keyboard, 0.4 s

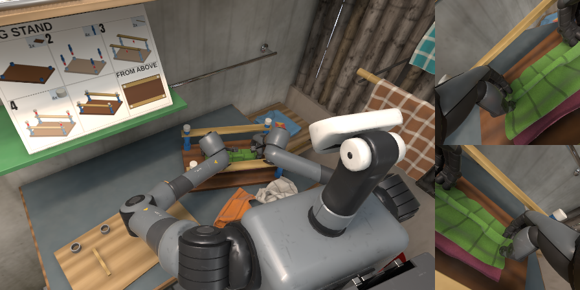R 225 891 834, 0 100 1, -22 -1 98, 18, tips 17 29 124, 25 64 125, 6 64 124, -14 64 121. L 31 892 808, 0 100 2, 11 2 -99, 18, tips 17 -30 123, 25 -64 125, 6 -64 124, -14 -65 121. Base. Camera 1730, 5 71 70, 100 -7 0

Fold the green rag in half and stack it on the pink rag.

R> f3 z7 thumb 0 -5 0 index 0 5 0 middle 0 6 1 ring -1 6 0 L> z10 thumb -1 7 1 index 1 -7 0 middle 0 -7 1 ring -1 -7 0
